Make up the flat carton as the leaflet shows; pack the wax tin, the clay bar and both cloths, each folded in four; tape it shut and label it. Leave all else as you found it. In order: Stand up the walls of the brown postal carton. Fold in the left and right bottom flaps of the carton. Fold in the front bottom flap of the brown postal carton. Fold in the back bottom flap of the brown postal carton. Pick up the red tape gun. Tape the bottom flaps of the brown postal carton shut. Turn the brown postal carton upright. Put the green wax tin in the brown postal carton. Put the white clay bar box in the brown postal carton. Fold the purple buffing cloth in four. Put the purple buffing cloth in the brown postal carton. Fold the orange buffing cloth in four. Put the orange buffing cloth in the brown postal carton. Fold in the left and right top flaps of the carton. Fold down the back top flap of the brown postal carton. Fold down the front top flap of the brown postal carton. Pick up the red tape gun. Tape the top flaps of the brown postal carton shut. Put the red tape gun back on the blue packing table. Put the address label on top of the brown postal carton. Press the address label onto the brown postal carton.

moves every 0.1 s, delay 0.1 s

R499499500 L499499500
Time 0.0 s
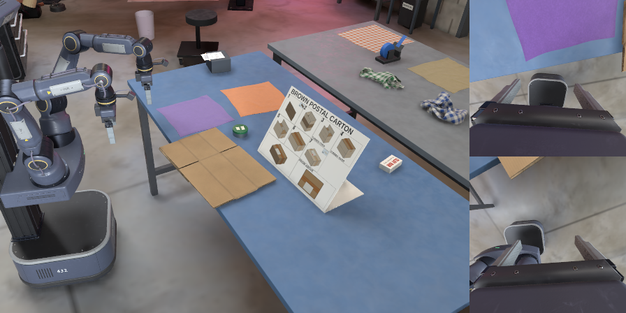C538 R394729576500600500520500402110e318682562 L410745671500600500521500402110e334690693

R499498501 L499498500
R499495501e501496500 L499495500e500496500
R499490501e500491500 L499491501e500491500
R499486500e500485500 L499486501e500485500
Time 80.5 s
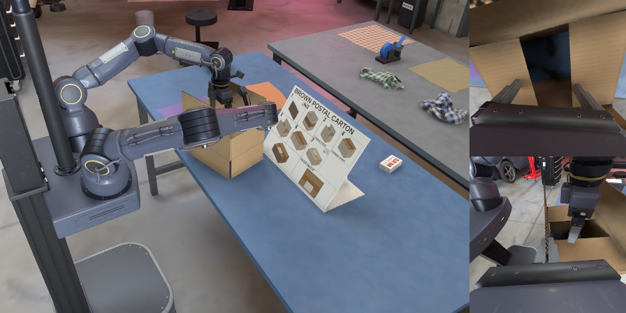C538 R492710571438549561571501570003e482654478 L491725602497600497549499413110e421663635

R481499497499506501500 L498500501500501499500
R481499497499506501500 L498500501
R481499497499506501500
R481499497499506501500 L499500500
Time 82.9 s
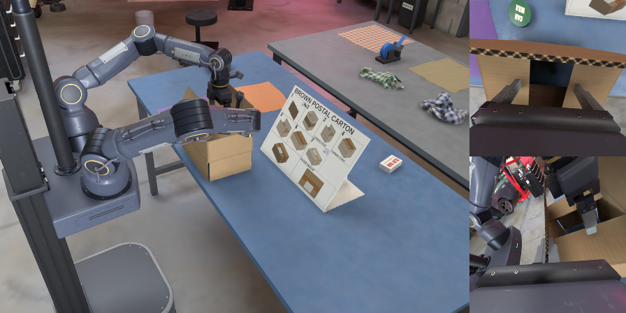C538 R481712572439544566578547541003e478648477 L490725600497600498548499412110e421663635

R500501501496498507500
R502503503493498513500
R503504504491498516500
R503504504492499515500
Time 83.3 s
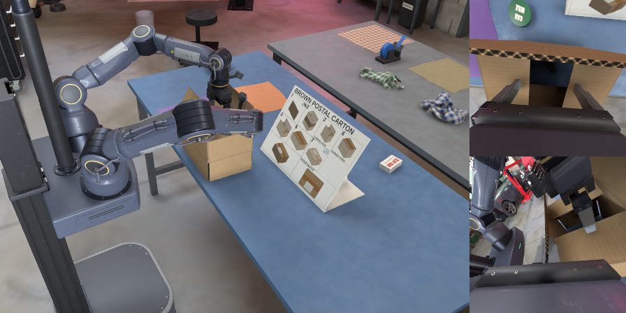C538 R482712573435541564574555539003e480650479 L490725600497600498548499412110e421663635

R502505503492499515500
R502505503492499516500
R502506503492498516500
R502506503492498515500
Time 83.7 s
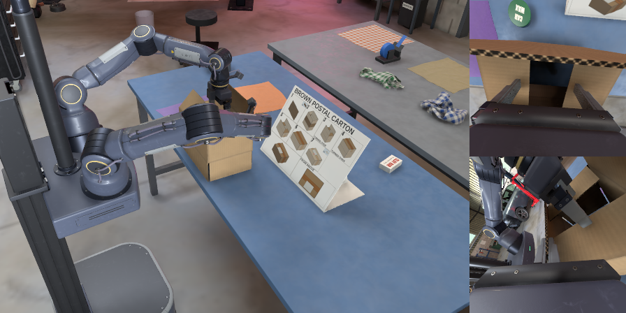C538 R484714574427534560560573532003e484656485 L490725600497600498548499412110e421663635

R501506503492499515500
R500506502492499514500
R499504502495499510500
hold
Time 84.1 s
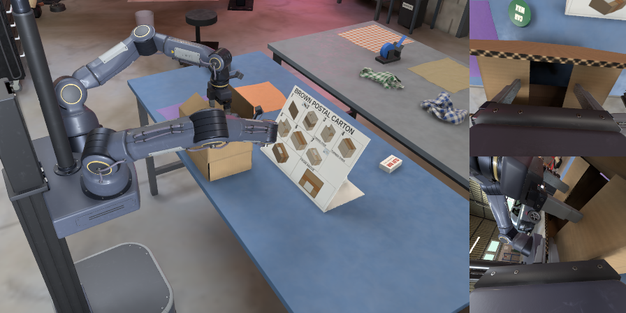C538 R486717575421525556544587524003e488663490 L490725600497600498548499412110e421663635

hold
hold
L500489501501501498493
L501477501
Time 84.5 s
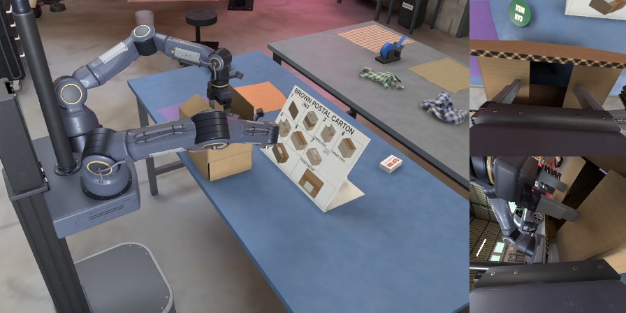C538 R486717575420523556541588522003e489664491 L490725600497600498548499412110e421663635

L501469502501500497500
L501469502501500498493
L502471504500500497493
L502472504499500496493
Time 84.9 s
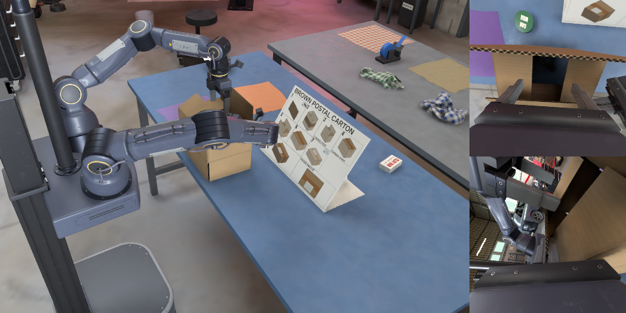C538 R486717575420523555541588522003e489664491 L491713601500600499547499412096e419658633

L502473506498499495493
L502473506498500495493
L502473506498500495493
L504475506498500495493
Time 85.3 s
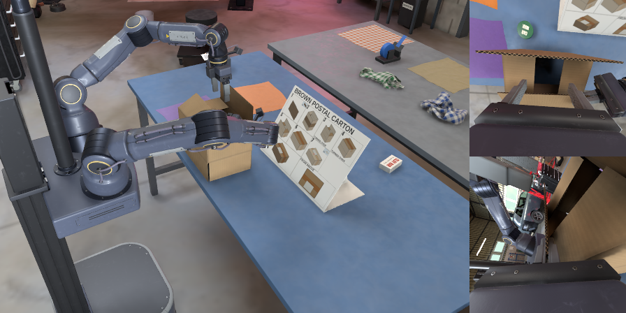C538 R486717575420523555541588523003e489664491 L493703603507600497547494412082e416654634

L513483511497499495493
L522494516497500495493
L527500519496500495493
L528500519496500495493
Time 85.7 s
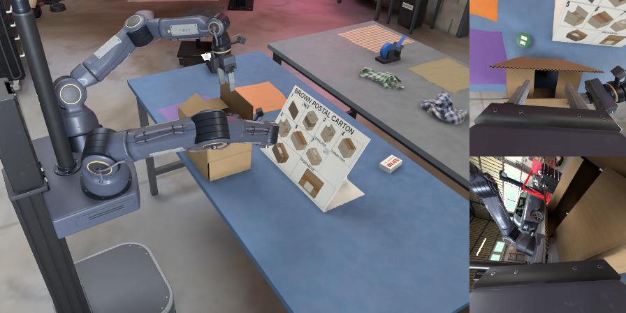C538 R486717575420523555541588523003e489664491 L500697609514599493547487413068e416653633

L528499518496499495493
L526501518497499495493
L514509512498500497493
L501519506499500500493
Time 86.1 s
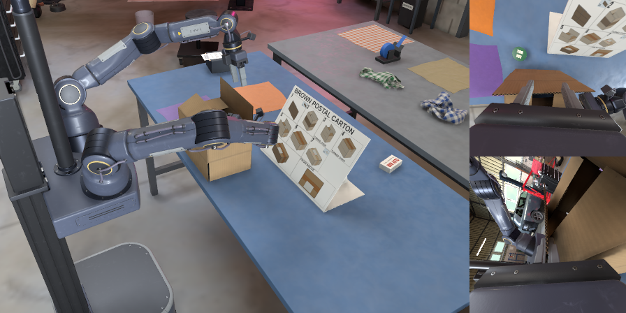C538 R486717575420523555541588522003e489664491 L511698616520597487547479414054e422658629

L495524502499500502493
L494523502499500502493
L496514501499501501493
L497505500500500500493
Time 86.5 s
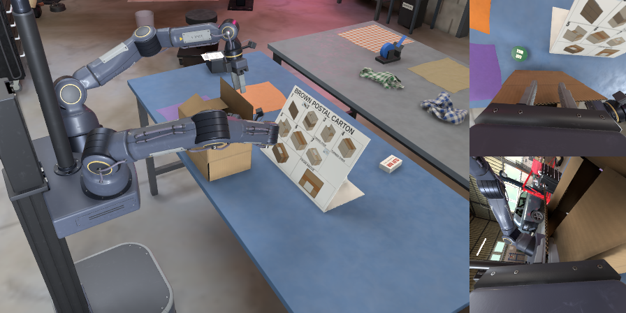C538 R486717575420523555541588523003e489664491 L510707617518597486547479414040e423663632

L498499499500500500493
L498499500500500500493
L499499500500500500493
L498499500500500500493
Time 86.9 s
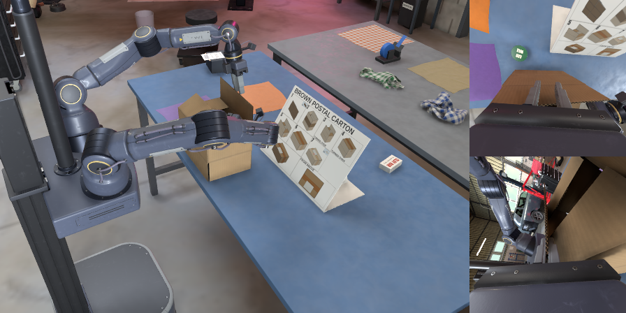C538 R486717575420523555541588523003e489664491 L510707617517597485547479414026e422663633

L498499500500500500493
L498499500500500499493
L499499500500500499493
L497500500500500500494
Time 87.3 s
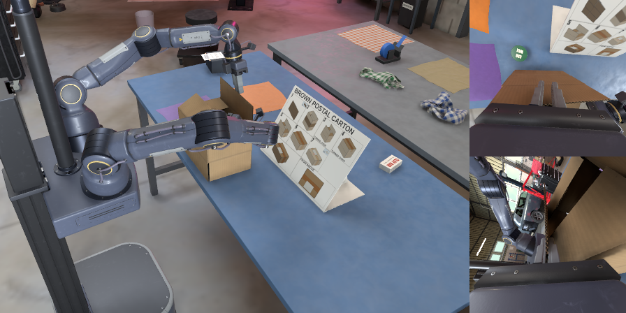C538 R486717575420523555541588523003e489664491 L510707617518597485546479414012e422663633

L494500497500500500496
L490499496500500500497
L489499495
L489499495
